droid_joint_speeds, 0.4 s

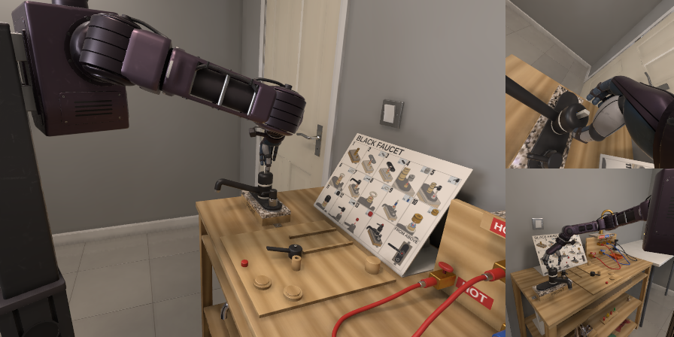R joints 69 31 -85 79 80 -45 -13, 564 -36 167, 1 -1 -100, 53 85 0, 53, tips 13 7 104, 18 72 105, 3 72 105, -10 71 102, -23 72 92. Torso joints 834. Base. Camera -127 -720 474, 64 70 -31, 74 -67 3

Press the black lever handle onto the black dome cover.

[0.02, 0.63, 0.01, 0.58, 0.13, -0.02, -0.09, 0.52, 0.000, 0.032, -0.002, 0.000, -0.019, 0.000, 0.000, -0.009, -0.001, -0.001, -0.003, 0.000, 0.000, 0.000, 0.000, -0.001, 0.000, 0.000, 0.000]
